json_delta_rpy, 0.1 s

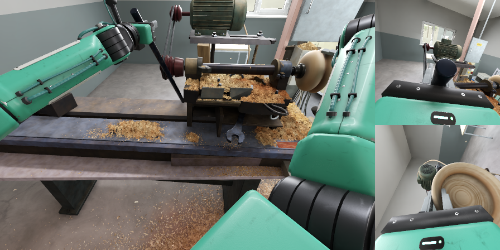R 312 -978 337, 99 -16 2, -3 -32 -95, 21. L 694 -382 462, 52 -85 8, -85 -52 2, 23. Camera 115 -55 559, 59 -50 -63, -65 -76 0

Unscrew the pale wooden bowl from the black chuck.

{"right": {"position": {"x": -1.8, "y": 2.5, "z": -0.8}, "rotation": {"roll": -1.6, "pitch": -1.5, "yaw": 0.0}, "grip": 0.00}, "left": {"position": {"x": 0.7, "y": 0.3, "z": 0.4}, "grip": 0.00}}
